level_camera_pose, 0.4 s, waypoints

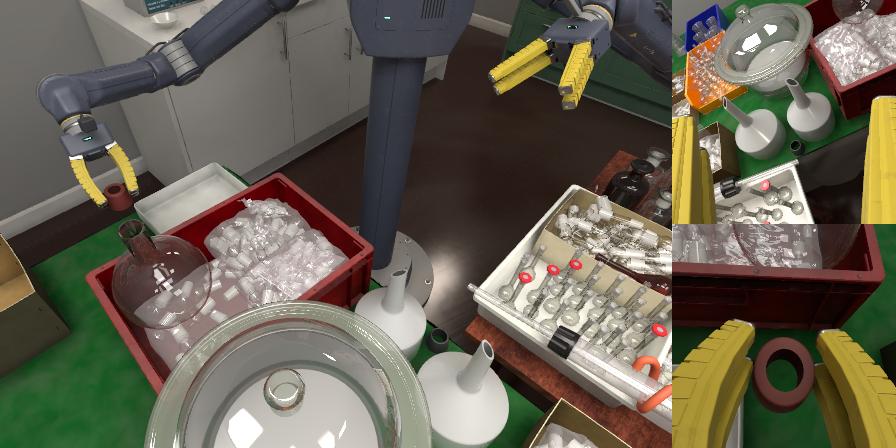R -451 614 647, 47 65 -60, -79 0 -61, 44. L 323 359 643, -69 44 -57, -50 29 82, 110. Camera 833, 1 73 68, 100 -1 0
R387654412547565440421500439044 L581590411431544443450529582110

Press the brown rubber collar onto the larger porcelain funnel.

R388649413547564440422500438041
